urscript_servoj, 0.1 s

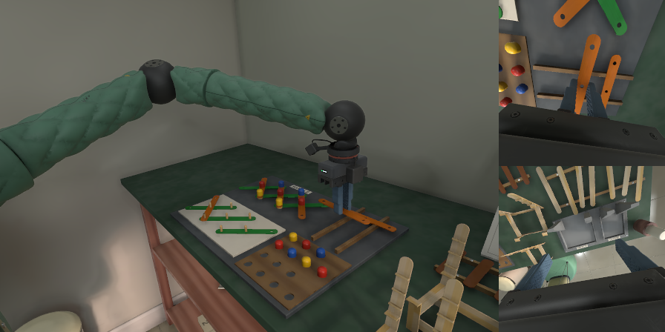R joints -19 123 23 104 120 -83 25, 679 -511 255, 0 0 -100, 0 -100 0, 110. L joints 109 23 -111 90 -73 77 -31, 829 -3 65, 0 0 -100, 100 -5 0, 17. Torso joints 459. Base. Camera 309 -446 422, 49 80 -34, 83 -55 -9
servoj([-0.3276, 2.1514, 0.4031, 1.8227, 2.1008, -1.4486, 0.4337]) # right
rq_move(0) # right
servoj([1.8967, 0.3958, -1.9328, 1.5734, -1.2731, 1.3354, -0.5340]) # left
rq_move(215) # left
set_torso([0.459])
set_base([0.000, 0.000, 0.0000])

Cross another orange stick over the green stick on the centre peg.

servoj([-0.3288, 2.1514, 0.4029, 1.8218, 2.1006, -1.4482, 0.4329]) # right
servoj([1.9139, 0.4863, -1.9299, 1.6972, -1.2982, 1.3394, -0.6113]) # left
rq_move(254) # left
set_base([0.000, 0.000, 0.0001])
